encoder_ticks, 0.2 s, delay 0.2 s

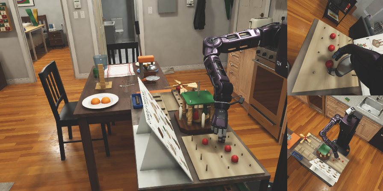R joints 85 9 -119 97 60 -37 40, 420 110 43, -6 -13 -99, 42 90 -14, 33, tips 13 16 104, 20 62 105, 6 62 105, -9 34 55, -18 33 50. Torso joints 753. Base. Camera 792 913 617, -5 -91 -40, -100 8 -5
3013,2153,699,3146,2733,1626,2498,33,13,16,104,20,62,105,6,62,105,-9,34,55,-18,33,50,753,0,0,2048

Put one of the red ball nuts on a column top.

2960,2161,725,3120,2707,1611,2469,33,13,16,104,20,62,105,6,62,105,-9,34,55,-18,33,50,755,0,0,2048
